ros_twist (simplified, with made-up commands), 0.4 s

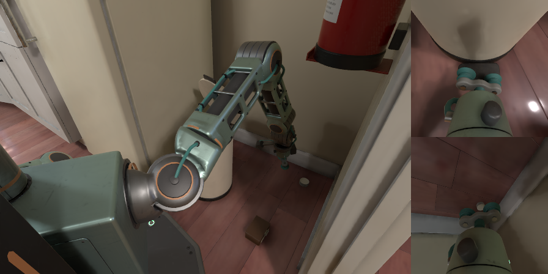R 376 -691 167, 14 -25 -96, 96 -18 19, 40. L 431 -271 14, 20 -69 -70, -98 -20 -8, 40. Camera -238 -254 869, 77 -14 -62, -23 -97 -5

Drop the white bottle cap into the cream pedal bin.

right_twist: {linear: {x: 0.002, y: -0.190, z: -0.134}, angular: {x: 0.17, y: -0.14, z: -0.18}}
right_gripper: {position: 0.040}
left_twist: {linear: {x: 0.000, y: 0.000, z: 0.000}, angular: {x: 0.00, y: 0.00, z: 0.00}}
left_gripper: {position: 0.040}
